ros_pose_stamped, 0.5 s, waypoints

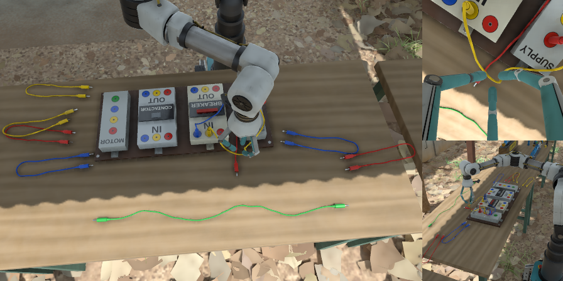R 710 -52 81, -1 1 -100, -5 100 1, 23, tips 0 -19 199, 15 9 199, -15 9 199. Base. Camera 1069 -156 876, -44 2 -90, 8 100 -2
pose: {position: {x: 0.7100, y: -0.0525, z: 0.0806}, orientation: {x: 0.025, y: -1.000, z: -0.004, w: 0.003}}
gripper: {position: 0.0230}
thumb: {thumb_x: 0.0000, thumb_y: -0.0186, thumb_z: 0.1992}
index: {index_x: 0.0151, index_y: 0.0089, index_z: 0.1991}
middle: {middle_x: -0.0154, middle_y: 0.0086, middle_z: 0.1994}
base: {forward: 0.0000, left: 0.0000, turn_left: 0.000}

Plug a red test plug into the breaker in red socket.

pose: {position: {x: 0.7192, y: -0.0697, z: 0.0555}, orientation: {x: 0.026, y: -1.000, z: -0.002, w: 0.002}}
gripper: {position: 0.0248}
thumb: {thumb_x: 0.0000, thumb_y: -0.0185, thumb_z: 0.1993}
index: {index_x: 0.0160, index_y: 0.0096, index_z: 0.1995}
middle: {middle_x: -0.0167, middle_y: 0.0092, middle_z: 0.1998}
base: {forward: -0.0001, left: -0.0001, turn_left: 0.000}
